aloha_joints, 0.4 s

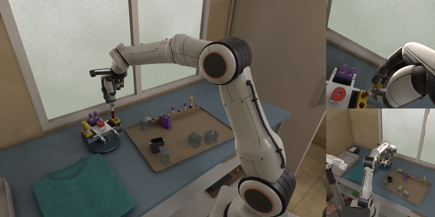R joints 12 24 83 -29 42 20, 771 -174 216, 6 0 -100, 86 -52 5, 8, tips 20 50 176, 34 79 178, 9 81 177, -15 61 79, -31 60 72. Torso joints 512. Base. Camera 121 467 709, 42 -74 -52, -87 -50 1
[0.213, 0.414, 1.448, -0.509, 0.728, 0.348, 0.06, 0.020, 0.050, 0.176, 0.034, 0.079, 0.178, 0.009, 0.081, 0.177, -0.015, 0.061, 0.079, -0.031, 0.060, 0.072, 0.512, 0.000, 0.000, 0.000]

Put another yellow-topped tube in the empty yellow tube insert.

[0.211, 0.426, 1.474, -0.518, 0.686, 0.384, 0.00, 0.021, 0.062, 0.173, 0.032, 0.073, 0.177, 0.008, 0.077, 0.175, -0.015, 0.062, 0.079, -0.031, 0.059, 0.073, 0.512, 0.000, 0.000, 0.000]
